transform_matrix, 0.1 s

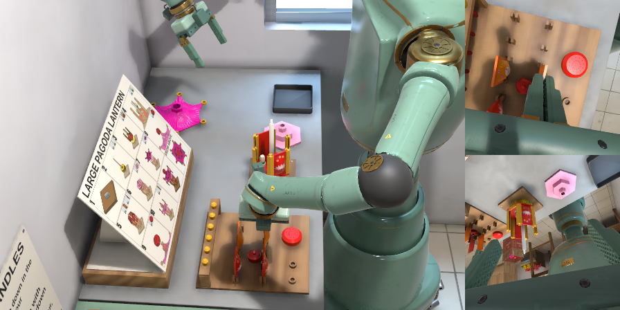R 482 -170 296, -45 28 -85, -55 -84 2, 110. L 389 286 114, -4 -37 -93, -98 18 -2, 2. Base. Camera 474 1182 1220, -2 -72 -70, -100 7 -5
right matrix: 0.707 -0.545 -0.450 0.482 -0.471 -0.838 0.276 -0.170 -0.528 0.016 -0.849 0.296; gripper: 0.110
left matrix: -0.172 -0.984 -0.045 0.389 -0.910 0.176 -0.375 0.286 0.377 -0.024 -0.926 0.114; gripper: 0.002
base: 0.000 0.000 0.000

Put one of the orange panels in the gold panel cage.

right matrix: 0.708 -0.545 -0.449 0.482 -0.471 -0.838 0.276 -0.171 -0.527 0.016 -0.850 0.296
left matrix: -0.297 -0.950 -0.099 0.387 -0.879 0.312 -0.362 0.274 0.374 -0.020 -0.927 0.136; gripper: 0.000
